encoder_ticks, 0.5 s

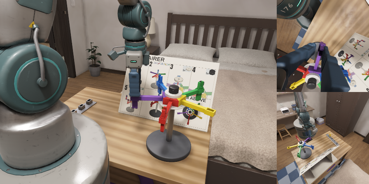R joints -3 13 139 -1 28 57, 360 8 233, 2 0 -100, 80 60 2, 22. Torso joints 249. Camera -121 -410 543, 69 58 -44, 65 -76 1
2010,2194,3627,2036,2364,2702,22,249

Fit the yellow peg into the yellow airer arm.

1998,2143,3611,2037,2431,2713,22,249
